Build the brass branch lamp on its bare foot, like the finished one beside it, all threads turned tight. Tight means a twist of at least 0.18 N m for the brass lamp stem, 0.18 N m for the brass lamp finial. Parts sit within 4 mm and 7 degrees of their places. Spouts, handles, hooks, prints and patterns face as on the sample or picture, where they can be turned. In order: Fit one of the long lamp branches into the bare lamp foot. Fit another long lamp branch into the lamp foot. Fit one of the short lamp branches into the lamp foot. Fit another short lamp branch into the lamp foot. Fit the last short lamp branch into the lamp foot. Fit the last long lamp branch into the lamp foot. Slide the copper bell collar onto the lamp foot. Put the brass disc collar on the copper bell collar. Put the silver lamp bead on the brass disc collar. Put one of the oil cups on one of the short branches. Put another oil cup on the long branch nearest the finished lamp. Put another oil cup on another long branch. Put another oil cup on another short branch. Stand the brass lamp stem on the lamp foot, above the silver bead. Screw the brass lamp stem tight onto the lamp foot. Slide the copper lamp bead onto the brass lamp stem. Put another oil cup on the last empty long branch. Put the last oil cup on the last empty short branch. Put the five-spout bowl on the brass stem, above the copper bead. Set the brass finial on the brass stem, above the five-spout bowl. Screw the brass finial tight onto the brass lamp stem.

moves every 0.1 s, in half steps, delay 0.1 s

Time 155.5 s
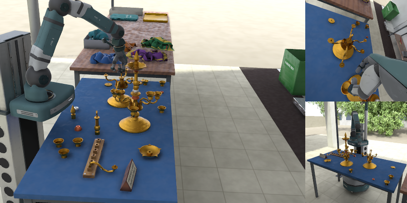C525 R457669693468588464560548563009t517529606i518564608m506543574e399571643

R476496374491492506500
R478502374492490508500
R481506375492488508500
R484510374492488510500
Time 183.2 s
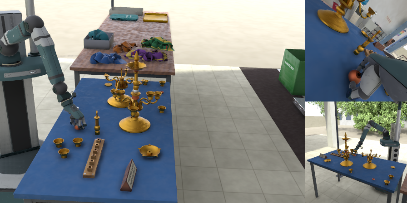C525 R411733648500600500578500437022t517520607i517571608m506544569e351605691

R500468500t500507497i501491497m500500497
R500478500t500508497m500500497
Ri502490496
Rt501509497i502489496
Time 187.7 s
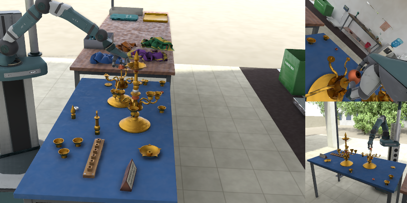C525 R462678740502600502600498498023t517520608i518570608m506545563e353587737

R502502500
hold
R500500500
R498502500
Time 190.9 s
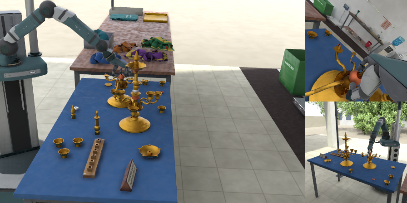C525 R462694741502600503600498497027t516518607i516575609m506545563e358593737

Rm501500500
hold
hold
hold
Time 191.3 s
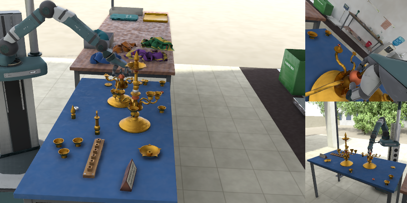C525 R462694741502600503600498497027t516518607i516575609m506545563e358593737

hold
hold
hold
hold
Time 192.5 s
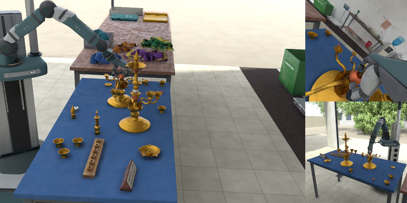C525 R462694741502600503600498497027t516518607i516575609m506545563e358593737

hold
hold
hold
Rm500500501
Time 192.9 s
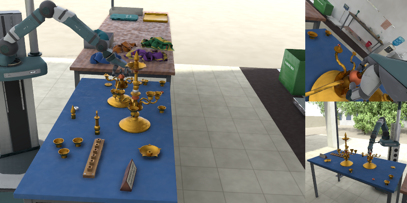C525 R462694741502600503600498497027t516518607i516575609m506545563e358593737

hold
hold
hold
hold
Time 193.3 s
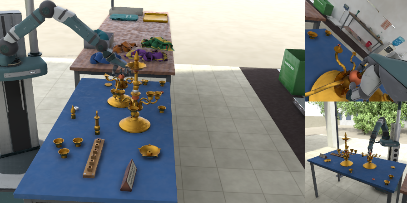C525 R462694741502600503600498497027t516518607i516575609m506545563e358593737

hold
hold
Rm501501500
hold
hold
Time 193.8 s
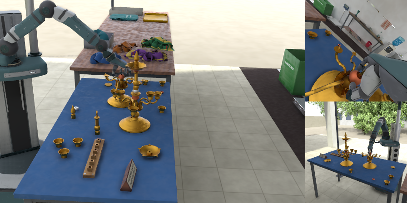C525 R462694741502600503600498497027t516518607i516575609m506545563e358593737

Rm501500500
hold
R501494494
R501484494
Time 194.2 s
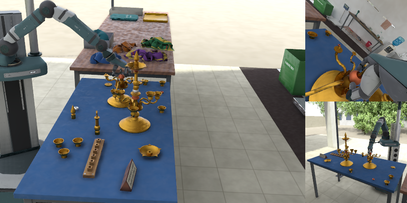C525 R462694741503600503600498497027t516518607i516575609m507546563e358593737

R501466494
R501444494m500500499
R501432494
R500434490i500501500m500499501
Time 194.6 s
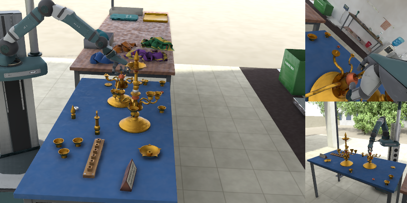C525 R462687742503600502600498497027t516518607i516575609m507545563e356590737

R500450492498500502500i500501499m499499505
R499468494t500501499i500500499m499499506
R499484496m499500506
Rm500500506
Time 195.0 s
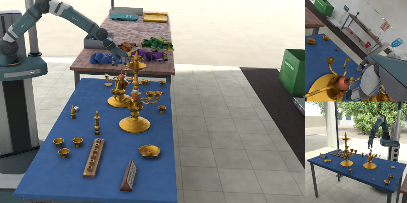C525 R462676741502600502600498498027t516518607i516575608m506544567e352587737

R500498500m500499505
R500500502
Rm500500502
Rt501499502i500501503m500500502
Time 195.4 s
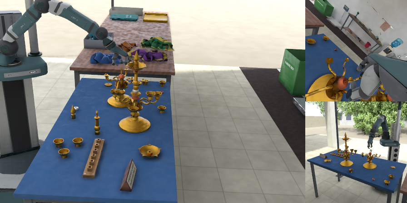C525 R462675740502600501600498498025t516519606i516575608m506543573e352586737

Rt502494510i500509512m500501515
Rt503484516i501521516m498518538
Rt497474514i503527512m498549547
Rt498476507i505517505m498559534
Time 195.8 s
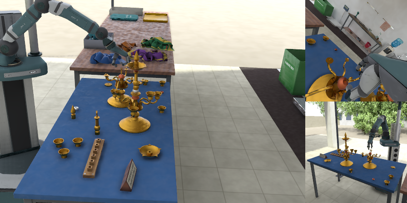C525 R462675740502600501600498498047t518509619i516591623m505550601e352586737

Rt500485501m500539515
Rt500494500i503503500m500519501
Rt499497500m500509500
hold
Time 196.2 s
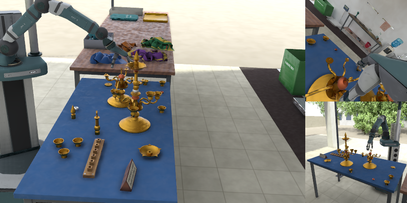C525 R462675740502600501600498498096t516489623i521605624m504600626e352586737

hold
hold
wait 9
R497492505498496500500
R494484511496492499500t500510502i500495501m500495500
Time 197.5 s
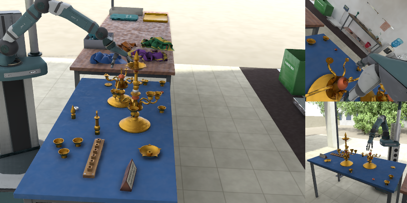C525 R462675740502600501600498498096t515488623i521604625m504606626e352586737

R487480532494486499500t500517502i500488501m500489500
R477484554494482501500t500516501m500489500
R466492579494480501500t500510500i500494499m500489500
R458502597496478501500t500503500i500495499m500495500
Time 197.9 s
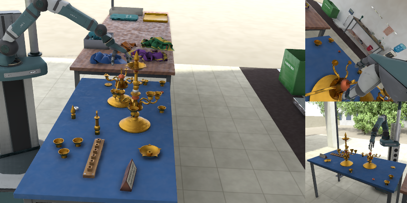C525 R459672747502600497600499508077t515502625i521593627m504597626e349584739

R454516606498478500500t500501500i500498500m500495500
R454534608500478500500t500501500i500497500m500496500
R456548606500480502500t500504500i500501500m500499500
R457558602502482502500t500511500i500496500m500498500
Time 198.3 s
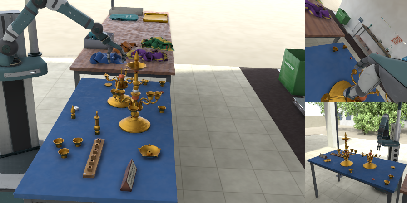C525 R449677772502600496597499526068t515506625i521589626m504589626e345582748

R460568595502486502500t500501500i500500499
R463578590502486502500t500507500i500495500m500495500
R464586586502488502500t500494500i500501500m500499500
R466590579504490501500
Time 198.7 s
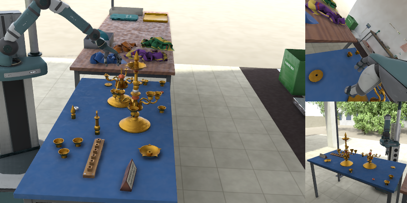C525 R441690789501600497593500536061t515511625i521587625m504587626e348585755

R468590570504492501500i500501500
R471590562502492502500
R479580546502494502500
R488566529502496500500
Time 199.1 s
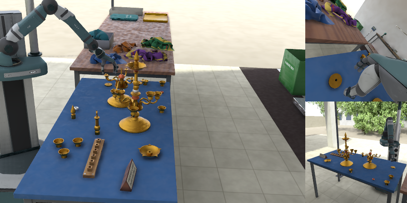C525 R434710805500600499590500543066t515507625i521587626m504587626e354595764

R493546516
R497530505
R498514500
hold
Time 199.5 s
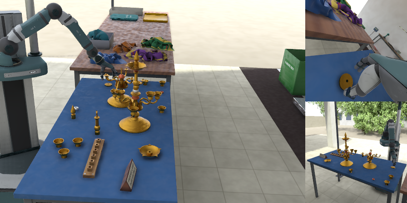C525 R433722809500600500590500544066t515506625i521587626m504587626e358601768

hold
hold
R500508500
R500518500
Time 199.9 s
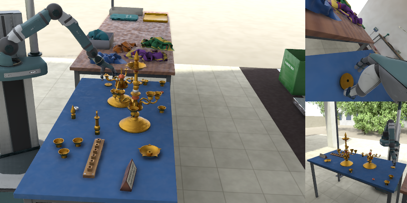C525 R433722809500600500590500544066t515506625i521587626m504587626e358602768

R502528500
R502532500
R500530500
R500522500
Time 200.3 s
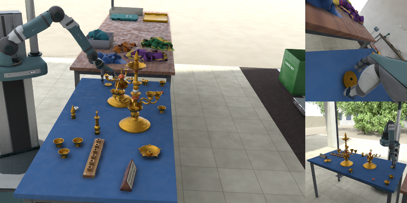C525 R433729809500600500590500544066t515506625i521587626m504587626e360606769

R500518498
R500512500
R500506500
hold
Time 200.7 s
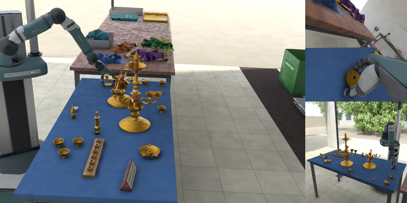C525 R433732809501600500590500544066t515506625i521587626m504587625e362608770

Rt500503500i500496500m500495500
hold
Ri500496500
Rt500504500i500496500m500495500
Ri500495500m500495500
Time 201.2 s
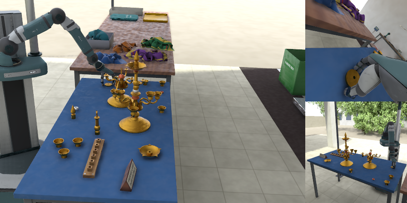C525 R433732809500600500590500544060t515508625i521583626m504583625e362608770

Rm500495500
Rt500504500i500495500m500495500
Ri500495500m500495500
Rt500504500i500499500m500495500
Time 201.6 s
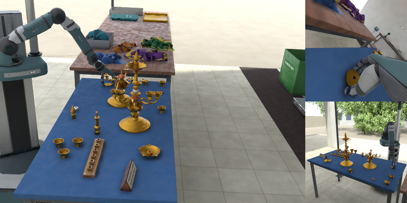C525 R433732809500600500590500544053t515510625i521579626m504577625e362608770

Rt500504500m500495500
Rt500505500m500499500
Rt500501500i500501500
Rt500506499i500495499m500497499
Rt500512499i500491499m500495499
Rt501517498i500489498m500493498
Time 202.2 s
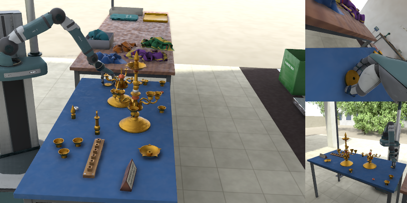C525 R433732809500600500590500544047t515513624i521576625m504574625e362608770

R500498500
R500492500t501517497i499490498m501492498
R500486500
R500480500
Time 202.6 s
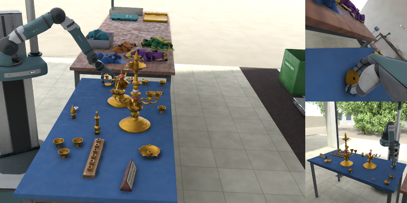C525 R433731809500600500590500544045t515514624i521575625m504573625e362608770

R500470500
R500464500
R498466498
R500472500
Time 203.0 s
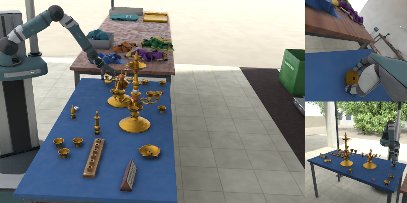C525 R433725809500600500590500544045t515514624i521575625m504573625e360604769

R500484500
hold
hold
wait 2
R503490495500502500500
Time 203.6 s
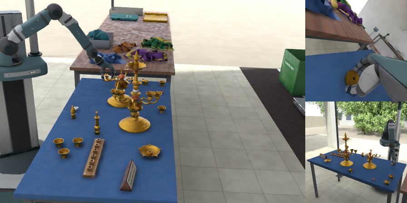C525 R433722809500600500590500544045t515514624i521575625m504573625e358602768

R505478487502506502500
R510462473502508502500
R518446459502510500500
R526434441500512500500
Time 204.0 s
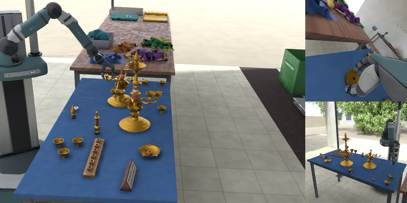C525 R434718806500600501591500541045t515514624i521575625m504573625e357599766

R533424425500514500500
R535420417500516498500
R536420412498514498500
R538420412498514500500
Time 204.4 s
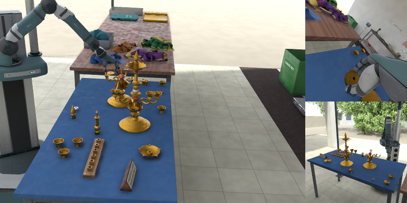C525 R441702791501600501595499531045t515514624i521575625m504573625e353590757

R540422411498514498500
R539424409498514498500
R539424407498514498500
R540424405498514498500
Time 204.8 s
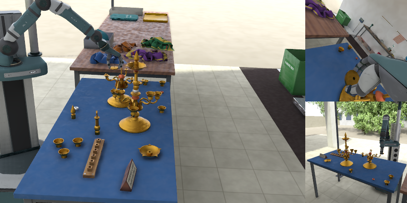C525 R449685772501600500598499520045t515514624i521575625m504573625e349585748

R540428405498516500500
R539434407500516500500
R536446412500516498500
R528476430502514498500
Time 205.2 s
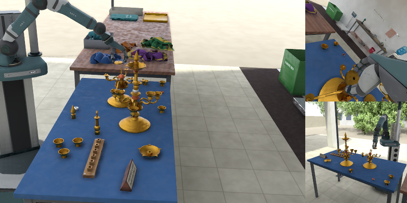C525 R458670752501600499600499509045t515514624i521575625m504573625e348583741

R517508455504512499500
R507522478
R502522491
R500512498500500498500
